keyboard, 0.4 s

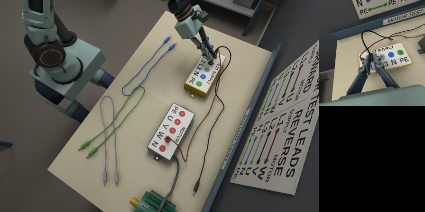R 174 593 440, 58 74 -34, -51 0 -86, 11. Base. Camera 700, -5 94 35, 100 5 0

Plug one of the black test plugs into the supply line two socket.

> f4 x11
